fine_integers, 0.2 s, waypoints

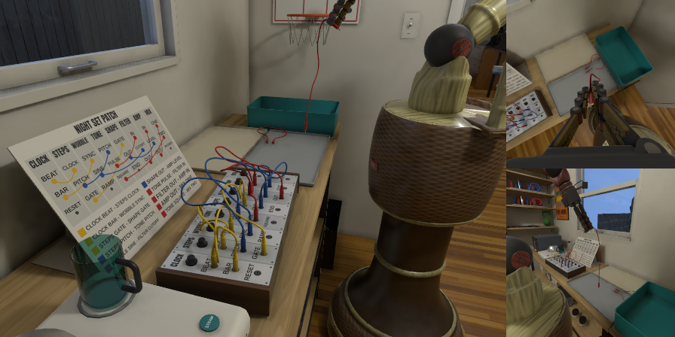R 352 -99 1296, 34 -37 -87, -74 -67 0, 8. Base. Camera 687 1012 1318, -7 -90 -42, -100 8 0
35205,-9905,129631,26046,-11507,6978,801,0,0,0

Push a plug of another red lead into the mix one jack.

35224,-9904,129620,26042,-11510,6986,0,1,4,2
